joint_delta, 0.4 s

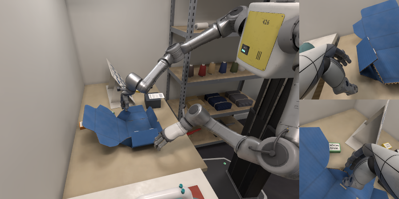R joints 54 25 -73 64 38 -79 130, 745 -183 96, 6 22 -97, 36 -91 -19, 30, tips 15 28 134, 25 74 136, 6 74 135, -11 74 131. L joints 25 37 -75 106 -15 -75 121, 534 119 81, 23 -24 -94, -88 -46 -9, 66, tips 12 -10 134, 24 -92 136, 6 -92 135, -11 -93 132. Torso joints 913. Base. Camera 643 725 700, -6 -86 -51, -100 7 0

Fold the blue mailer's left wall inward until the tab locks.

R494464487434494539496501t500500500i500500500m500500500r500500500 L479448533475533445546501t500500500i500500500m500500500r500500500 B500500500
